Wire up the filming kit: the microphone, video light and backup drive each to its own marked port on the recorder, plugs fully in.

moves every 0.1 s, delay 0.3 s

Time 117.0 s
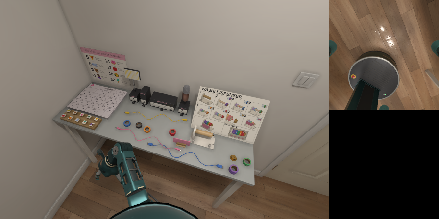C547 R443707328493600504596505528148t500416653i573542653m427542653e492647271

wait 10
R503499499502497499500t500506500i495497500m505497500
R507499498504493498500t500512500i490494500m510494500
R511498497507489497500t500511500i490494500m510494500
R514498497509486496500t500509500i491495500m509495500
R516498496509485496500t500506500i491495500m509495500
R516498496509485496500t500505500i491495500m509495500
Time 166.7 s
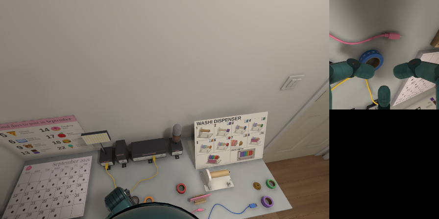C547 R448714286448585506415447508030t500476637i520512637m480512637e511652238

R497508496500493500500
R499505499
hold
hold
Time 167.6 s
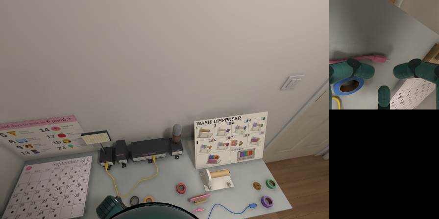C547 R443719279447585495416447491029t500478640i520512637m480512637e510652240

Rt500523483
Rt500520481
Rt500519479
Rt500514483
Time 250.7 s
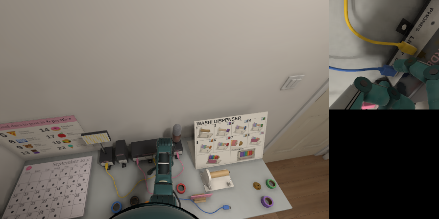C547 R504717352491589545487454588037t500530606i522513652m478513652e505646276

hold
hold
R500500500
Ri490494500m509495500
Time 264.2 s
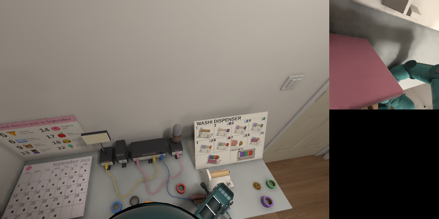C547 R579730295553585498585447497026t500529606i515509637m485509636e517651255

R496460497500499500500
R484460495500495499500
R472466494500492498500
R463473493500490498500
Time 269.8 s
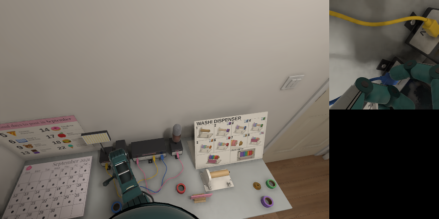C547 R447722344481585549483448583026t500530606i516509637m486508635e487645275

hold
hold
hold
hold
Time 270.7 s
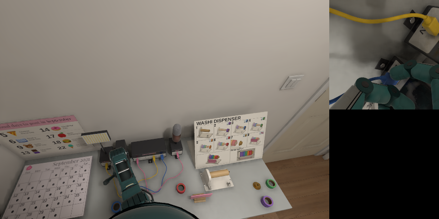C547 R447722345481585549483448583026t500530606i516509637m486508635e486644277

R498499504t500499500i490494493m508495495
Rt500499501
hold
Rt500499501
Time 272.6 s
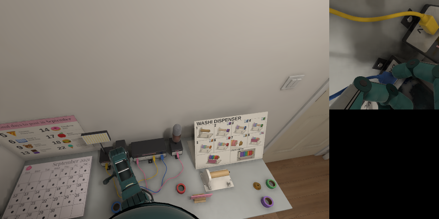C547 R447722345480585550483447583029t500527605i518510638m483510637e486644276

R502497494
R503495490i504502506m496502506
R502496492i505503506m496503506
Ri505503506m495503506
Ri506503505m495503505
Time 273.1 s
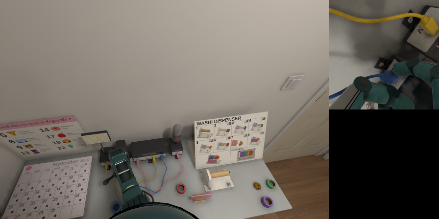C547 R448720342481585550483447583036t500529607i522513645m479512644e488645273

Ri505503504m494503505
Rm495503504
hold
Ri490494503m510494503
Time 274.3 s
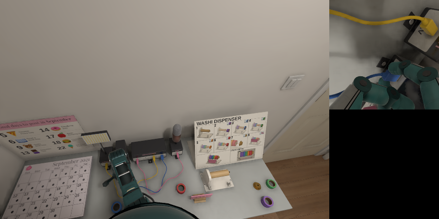C547 R448720342481585550483447583025t500529607i514508652m486508652e488646273

hold
Ri480489488m519489488
Ri480488487m520488487
hold
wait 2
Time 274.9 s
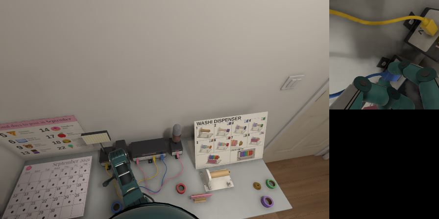C547 R448720342481585550483447583024t500529606i514508652m486508652e488646273

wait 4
R499499501
R499498503
R498498505
R498498507
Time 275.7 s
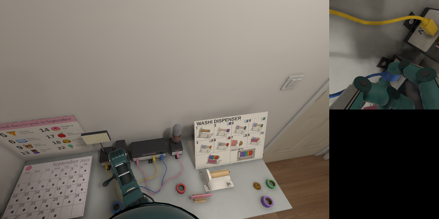C547 R448720342481585549483447583024t500529607i514508652m486508652e488646273

R498498510
R497498512
R497497514
R496497516
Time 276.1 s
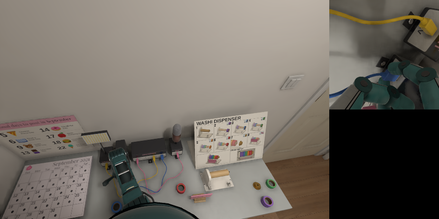C547 R448720343481585549483448584024t500529606i514508652m486508651e487645275

R496497515
R497495514
hold
hold
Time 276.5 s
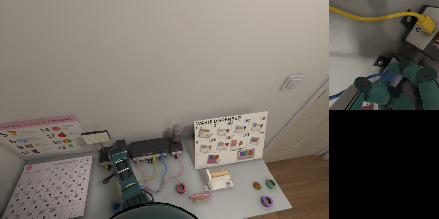C547 R447720345481586548482449584024t500529607i513508651m487508651e486644277

R497497510
R498498506
R499499502
R500500499
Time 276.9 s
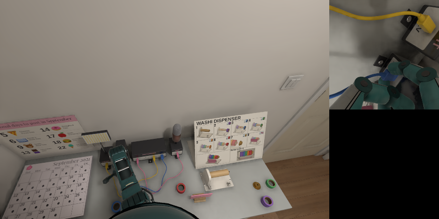C547 R448720345481586548482449584024t500529606i514508652m487508651e486644277

R501500499
hold
hold
hold
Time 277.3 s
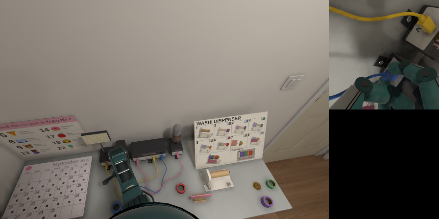C547 R448720343481585549483448583024t500529607i514508652m487508651e488645274

Ri498499497m501499498
Ri510506499m489506499
Ri510506498m490506498
R500499500i510506498m490506498
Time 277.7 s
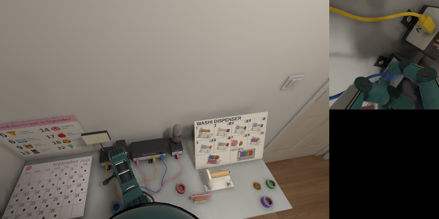C547 R448720343481585550483447583025t500529606i515508652m486508651e488645274

Ri504502501m497502501
Ri499499502m501499502
Ri496498503m503498503
hold
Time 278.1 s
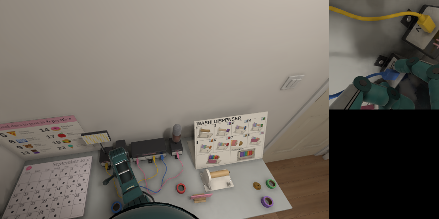C547 R448720344481585550483447583040t500529607i525514650m476514650e488645274

Rm502499501
hold
hold
R501491495t500477519i503502484m497502484
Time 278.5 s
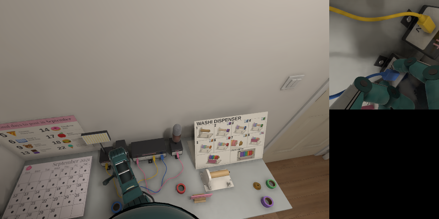C547 R448720343481585550483447583035t500529606i521512653m479512652e488645274

R502481488t500449529i508505485m492505486
R505474477501502499500t500442531i514508495m486508496
R508471468503505499500t500456526i516509510m484509510
R510474460504509498500t500472516
R512480457505511497500
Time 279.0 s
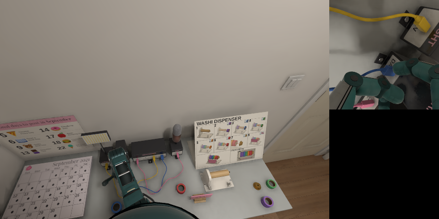C547 R449714340481585550483447583023t500496630i524514640m476514640e491648267

R511485461505510497500
R509488468505508498500
R507491476503506498500
R506494483502505499500t500498500
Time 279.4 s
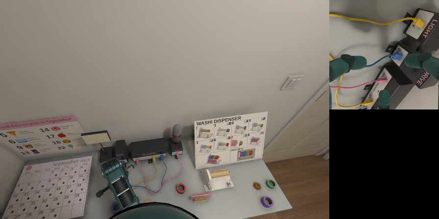C547 R454704323491582557492442581069t500459651i538522651m462522651e499652251

R503497492
hold
hold
R499500500
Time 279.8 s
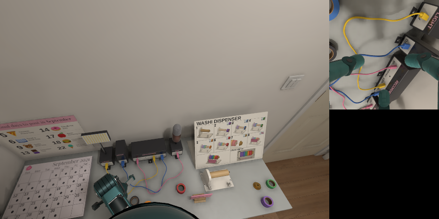C547 R457700313498579561498439579070t500457651i538522651m463522651e503652245

hold
hold
hold
hold
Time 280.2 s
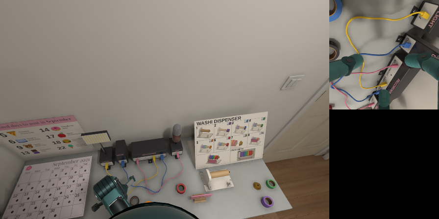C547 R457700313498579561498439579070t500456651i538522651m463522651e503652245

hold
hold
hold
hold
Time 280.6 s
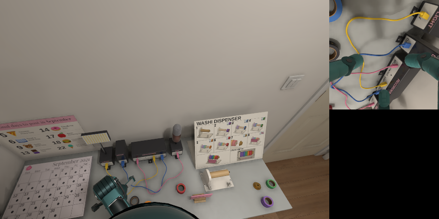C547 R457700313497579561498439579070t500456651i538522651m463522651e503652245

done
